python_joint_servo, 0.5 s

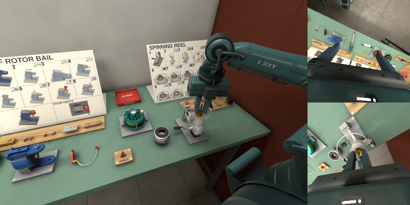R joints 105 85 -91 126 -81 100 74, 329 -353 139, 0 -1 -100, -53 -85 1, 19. L joints -9 132 29 91 133 -102 20, 379 365 354, 0 0 -100, 0 100 0, 110. Torso joints 303. Base. Head -29 38. Camera 105 -42 444, 69 -38 -62, -48 -88 0
right.servo_j([1.831, 1.477, -1.590, 2.203, -1.417, 1.753, 1.297])
right.gripper.move(0.019)
left.servo_j([-0.158, 2.303, 0.507, 1.593, 2.317, -1.777, 0.356])
left.gripper.move(0.110)
torso.move(0.303)
base.move(0.000, 0.000, 0.000)
head.move(-0.504, 0.667)

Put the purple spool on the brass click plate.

right.servo_j([1.834, 1.476, -1.585, 2.202, -1.412, 1.758, 1.297])
right.gripper.move(0.034)
